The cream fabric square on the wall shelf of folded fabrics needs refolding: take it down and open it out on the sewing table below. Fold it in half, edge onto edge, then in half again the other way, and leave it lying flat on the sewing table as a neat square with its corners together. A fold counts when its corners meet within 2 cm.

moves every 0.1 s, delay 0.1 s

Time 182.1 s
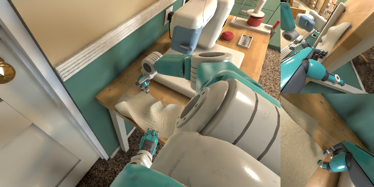C552 R503621349520594472443535575009t510517582i510542582m504529549r493526544l486526539e537557310 L509626294513592536468539413064t510508581i514432582m503430583r492430580l481431568e470583225 E445552

R492499501502497501500
hold
hold
hold
R501496498
R502493497
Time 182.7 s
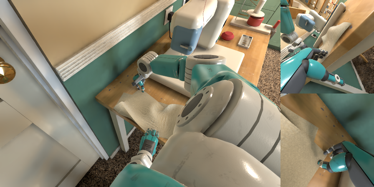C552 R499621351521595476439532572009t510517582i510543583m504529549r493526544l486526539e534559310 L509626294513592536468539413064t510508581i514432582m503430583r492430580l481431568e470583225 E445552

R505494496
R507498496
R505504496
R502507498 Lm501501500
R500505498
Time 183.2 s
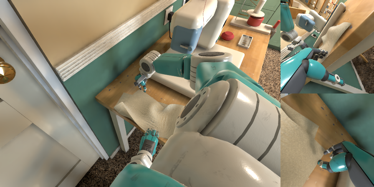C552 R501620350521595476439532572009t510517582i510544583m504529549r493526544l486526539e537557310 L509626294513592536468539413064t510508581i514432582m503430583r492430580l481431568e470583225 E445552

Ri500501500
R496500498501499501500
R491500499501497501500 Lm500501500
R489500499502496501500i499504501
R488500498502495502500i499505501
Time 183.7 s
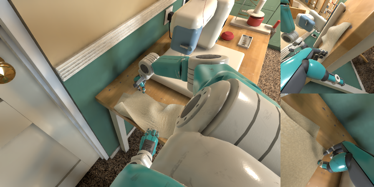C552 R499621350520595477437530572008t510517582i511541582m504529549r493526544l486526539e535559310 L509626294513592536468539413064t510508581i514432582m503430583r492430580l481431568e470583225 E445552

R488500498502496502500
R489500498501497501500i499506502
R489500497501498501500i499507502
R489500496
R488501495i499508501
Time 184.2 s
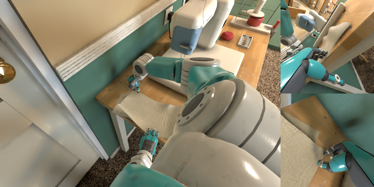C552 R493621350519596481432527568008t510517582i510541582m504529549r493526544l486526539e532560310 L509626294513592536468539413064t510508581i514432582m503430582r492430580l481431568e470583225 E445552

R489501495i499509501 Lm499500501
R493500497 Li501510502
Ri499510502
R500501498
Ri499510501
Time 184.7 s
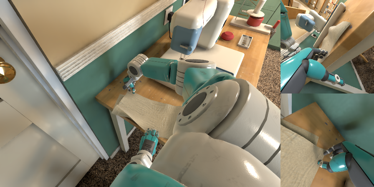C552 R488621349519596481432526568008t510517582i510542582m504529549r493526544l486526539e530561310 L509626294513592536468539413064t510508581i514432582m503430583r492430580l481431568e470583225 E445552

R500500498 Lm500501500
R500493498
R500484497i499510501
R501481492i500501500
R501483485501501500500i501494500 Lm499501500
R500487477502502501500i501493499
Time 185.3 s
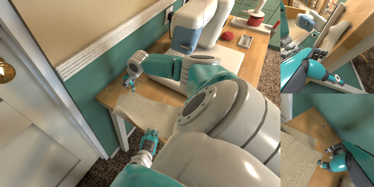C552 R488617348519596481432526568013t510517582i509552583m504529549r493526544l486526539e533559310 L509626294513592536468539413064t510508581i514432582m503430583r492430580l481431568e470583225 E445552

R499490470502503502500
R500492468502503502500
R500493469501503502500
R500495480501502502500
hold
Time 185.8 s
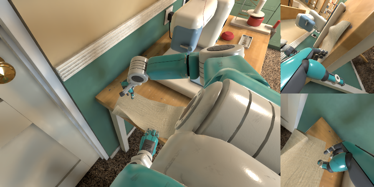C552 R488612336516597484434523572010t510517582i510545582m504529549r493526544l486526539e542552310 L509626294513592536468539413064t510508581i514432582m502430583r492430580l481431568e470583225 E445552

R500499498 Li500510502
hold
Rt499493500i502504500 Lm500501500
Rt498486500i502506501
Rt498488501i502506501
Rt498492501i502506501
